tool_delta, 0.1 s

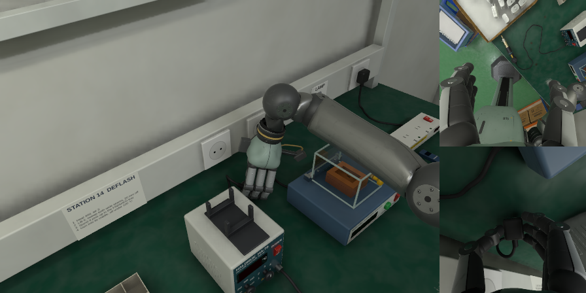R 34 589 576, -29 96 -7, 6 -5 -100, 30, tips 0 -23 144, 23 24 146, 0 25 147, -23 25 146. L 76 164 -11, 0 100 0, 14 0 99, 126, tips 0 76 145, 23 -74 147, 0 -74 147, -23 -74 147. Camera 626, -4 62 78, 100 7 0

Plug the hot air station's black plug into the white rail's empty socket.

R498501496500499505484t500531483i500482494m500479492r500479493 L500500500500500500500
